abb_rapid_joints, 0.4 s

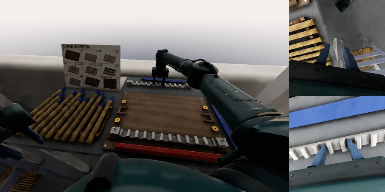R joints 85 22 -87 27 -92 85 30, 648 -311 15, 2 2 -100, -41 -91 -2, 53. L joints 117 69 -100 135 -73 94 -77, 307 249 141, -1 0 -100, -61 79 0, 38. Torso joints 305. Base. Head -18 42. Camera 109 -26 427, 71 -23 -67, -31 -95 0
T_ROB_R: MoveAbsJ [85.0,21.6,-87.2,27.2,-92.1,85.3,29.6], vmax, fine, tool0;
T_ROB_R: g_MoveTo 52.7;
T_ROB_L: MoveAbsJ [116.8,69.4,-100.1,134.7,-72.5,94.3,-77.4], vmax, fine, tool0;
T_ROB_L: g_MoveTo 37.8;
Set_torso [304.6];
Set_base [0.0,0.0,0.0];
Set_head [-18.0,41.9];

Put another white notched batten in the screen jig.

T_ROB_R: MoveAbsJ [85.6,21.9,-87.2,28.0,-92.1,85.9,30.0], vmax, fine, tool0;
T_ROB_R: g_MoveTo 38.5;
T_ROB_L: MoveAbsJ [116.8,69.5,-100.1,134.7,-72.5,94.3,-77.4], vmax, fine, tool0;
Set_base [0.1,-0.1,0.0];
